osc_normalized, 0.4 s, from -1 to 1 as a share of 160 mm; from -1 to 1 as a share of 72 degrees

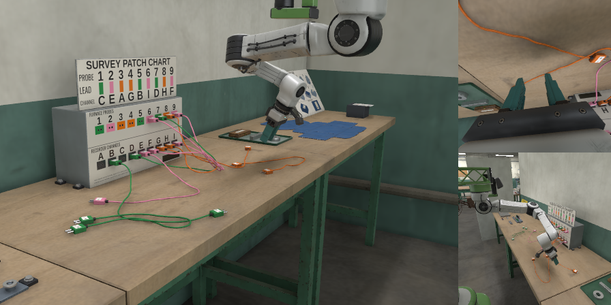R 741 -360 83, 44 1 -90, -3 100 0, 42. Base. Camera -16 1195 449, 50 -83 -24, -86 -52 2

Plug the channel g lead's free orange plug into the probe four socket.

[0.383, -0.206, 0.019, -0.023, -0.068, -0.446, 0.12, 0.000, 0.000, 0.000]
